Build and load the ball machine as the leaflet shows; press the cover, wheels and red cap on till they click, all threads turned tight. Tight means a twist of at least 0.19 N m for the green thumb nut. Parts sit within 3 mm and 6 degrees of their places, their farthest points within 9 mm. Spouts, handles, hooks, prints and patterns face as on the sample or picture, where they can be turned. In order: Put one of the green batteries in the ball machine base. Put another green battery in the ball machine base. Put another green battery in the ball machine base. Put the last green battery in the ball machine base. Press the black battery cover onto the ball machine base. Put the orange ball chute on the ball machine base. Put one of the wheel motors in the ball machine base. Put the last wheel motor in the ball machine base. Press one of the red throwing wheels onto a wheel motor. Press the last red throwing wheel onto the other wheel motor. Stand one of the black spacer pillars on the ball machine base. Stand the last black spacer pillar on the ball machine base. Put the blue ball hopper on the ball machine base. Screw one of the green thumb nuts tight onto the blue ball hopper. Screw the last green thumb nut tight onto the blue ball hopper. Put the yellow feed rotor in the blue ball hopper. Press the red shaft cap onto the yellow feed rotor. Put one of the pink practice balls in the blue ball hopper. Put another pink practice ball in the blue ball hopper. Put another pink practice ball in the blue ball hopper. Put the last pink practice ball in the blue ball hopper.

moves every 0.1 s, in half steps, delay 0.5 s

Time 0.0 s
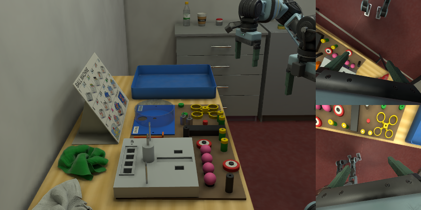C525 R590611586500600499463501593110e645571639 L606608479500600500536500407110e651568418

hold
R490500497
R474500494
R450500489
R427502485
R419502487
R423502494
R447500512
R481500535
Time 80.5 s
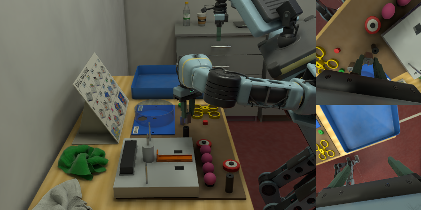C525 R577612692499600499515501599110e654571695 L527655549500600500416500446028e548595474

L484502401500526500500
L486502402498528499500
L486502402497528501500
L485506404500526500500
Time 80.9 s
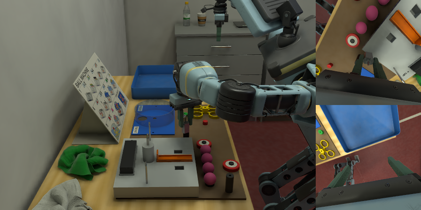C525 R577612691499600499515501599110e654571695 L523655528500600500407500463028e555598457

L487510409500524500500e544510455
L487514418500522500500
L490516437499516502500
L493518459500512500500
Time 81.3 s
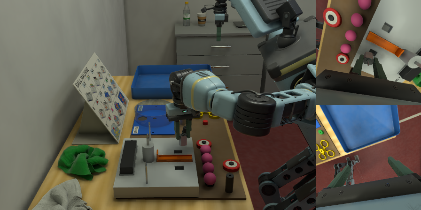C525 R577612691499600499515501599110e654572695 L520656506500600500401500483028e564601443

L495514478
L497508492
L500504500497500501500
hold
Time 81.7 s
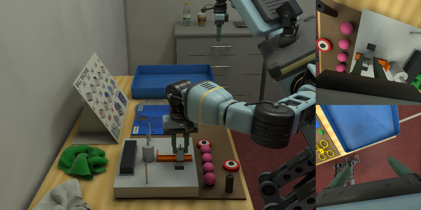C525 R577612691499600499515501599110e654571695 L516659489500600500400500499028e572604435

L502498501500500500500
L500498500
hold
hold
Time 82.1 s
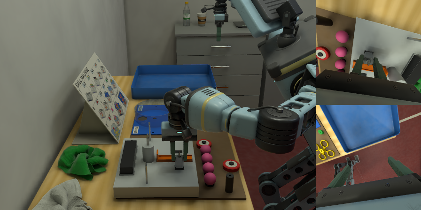C525 R577612691499600499515501599110e654571695 L516661486500600500400500502028e573605434

hold
L500500500
L500502500
L500506500
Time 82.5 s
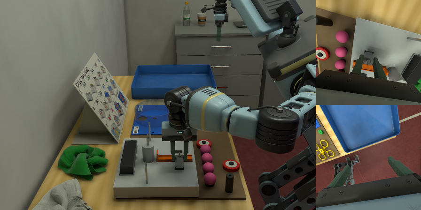C525 R577612691499600499515501599110e654571695 L516661486500600500400500502028e573605434

L500508500
L500510500502500501500
L500510500
L500512500
L500512500
L500510500
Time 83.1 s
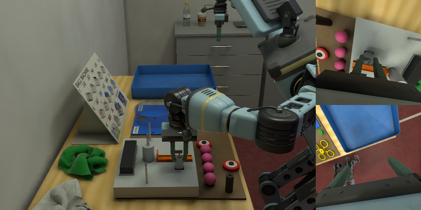C525 R577612691499600499515501599110e654571695 L516662486500600500400500502028e573605434

L500510500
L500510500
L500510500
L500510500
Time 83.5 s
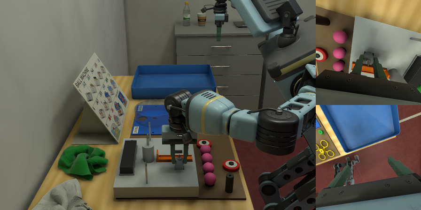C525 R577612691499600499515501599110e654571695 L516665486500600501400500502028e573606434

L500512500
L500508500
hold
L500500500
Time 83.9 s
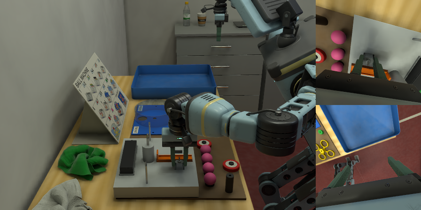C525 R577612691499600499515501599110e654571695 L516667486500600501400500502028e573607434

hold
hold
L500500500500500500510
L500500500500500500508
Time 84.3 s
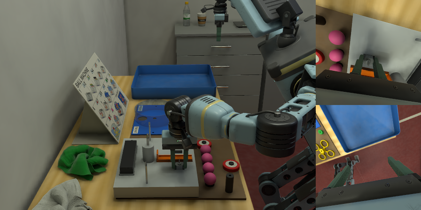C525 R577612691499600499515501599110e654571695 L516669486500600501400500502028e573608434

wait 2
L500492500
L500480500
L501466507
L503456517500502500500e493478510
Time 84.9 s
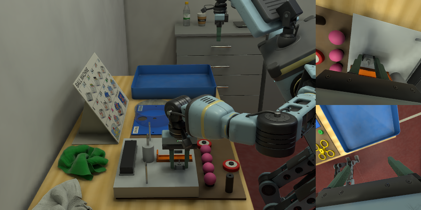C525 R577612691499600499515501599110e654571695 L516669486500600501400500502036e573608434

L503458535498508499496
L503470557498512499500
L505484580500514500500
L506494592500516500500
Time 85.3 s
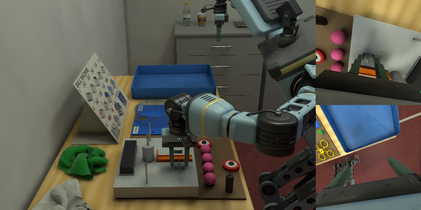C525 R577612691499600499515501599110e654571695 L516665486500600501400500502036e573607434

L507500599500516500500e451488554
L509502600500516500500e451488560
L509500600500518500500e454488562
L506500601503518499500e456488568
